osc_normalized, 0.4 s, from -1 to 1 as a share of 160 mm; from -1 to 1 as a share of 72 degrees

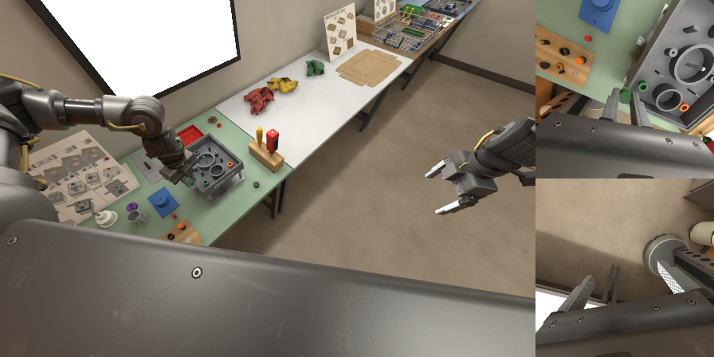R 420 -440 1127, 0 0 -100, -100 6 0, 110. L 410 345 1012, 0 0 -100, 93 -37 0, 20. Base. Camera 118 9 1590, 51 8 -86, 15 -99 0

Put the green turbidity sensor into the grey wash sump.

[0.000, 0.000, 0.000, 0.000, 0.000, 0.000, -1.00, 0.207, -0.105, -0.173, 0.002, 0.003, -0.089, 1.00, 0.000, 0.000, 0.000]
